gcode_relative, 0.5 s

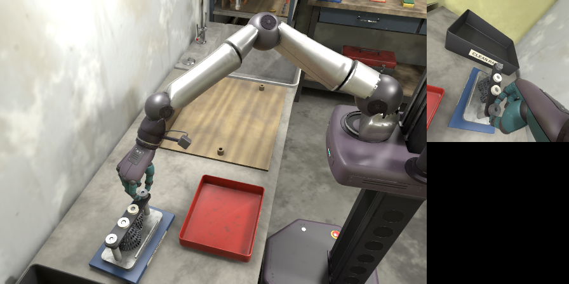R 644 294 990, 0 0 -100, 42 91 0, 13, tips 13 26 125, 16 64 125, 7 45 70, -10 41 62, -22 41 56. Base. Camera 357 810 1697, 13 -72 -68, -98 -20 1

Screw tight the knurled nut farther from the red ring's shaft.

G91 G1 X0.0 Y0.0 Z0.0 A0.0 B0.0 C0.0 S17.3
M100 (thumb) -14.2 -16.0 3.9
M100 (index) 8.4 15.6 3.8
